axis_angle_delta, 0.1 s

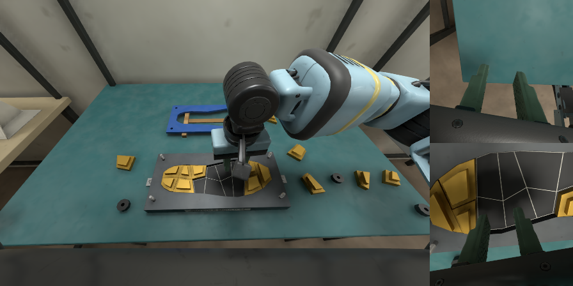R 397 -51 61, 1 -1 -100, -12 99 -1, 30. L 318 456 126, -1 0 -100, -17 -99 0, 32. Base. Head 0 52. Camera 210 0 390, 62 0 -78, 0 -100 0

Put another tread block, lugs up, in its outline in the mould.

right position: -0.3 -7.1 0.0; rotation: 0.00 0.11 -0.99 4.5
left position: 0.0 0.0 0.0; rotation: 0.97 0.25 -0.04 0.1
base: 0.0 0.0 0.0
